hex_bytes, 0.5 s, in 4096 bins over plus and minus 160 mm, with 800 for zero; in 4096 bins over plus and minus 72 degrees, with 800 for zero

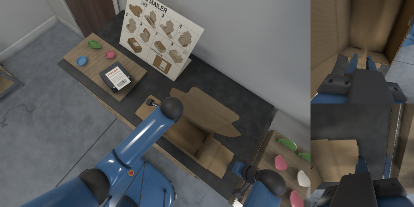R 397 712 -74, 0 100 9, 86 5 -51, 0. L 93 650 157, 8 99 12, -61 15 -77, 29. Base. Camera 726, 5 95 32, 100 -5 0

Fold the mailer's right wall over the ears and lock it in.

7EF7E7751A069438F2FFF800800800800800800AD4800802801
